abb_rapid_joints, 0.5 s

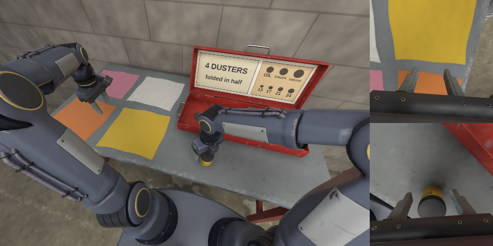R joints -36 30 10 112 -23 55 15, 323 21 44, 0 0 -100, 72 -69 0, 76. L joints 16 8 -18 87 -15 75 -120, 362 486 142, 0 0 -100, -100 -2 0, 49. Torso joints 384. Base. Camera 44 23 591, 59 18 -79, 29 -96 0
T_ROB_R: MoveAbsJ [-36.4,30.3,9.7,111.5,-23.2,55.3,15.2], vmax, fine, tool0;
T_ROB_R: g_MoveTo 76.4;
T_ROB_L: MoveAbsJ [16.2,7.7,-18.1,86.5,-14.6,75.3,-120.4], vmax, fine, tool0;
T_ROB_L: g_MoveTo 49.4;
Set_torso [384.0];
Set_base [0.0,0.0,0.0];

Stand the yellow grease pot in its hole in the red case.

T_ROB_R: MoveAbsJ [-36.1,28.0,9.8,114.6,-23.0,54.6,15.3], vmax, fine, tool0;
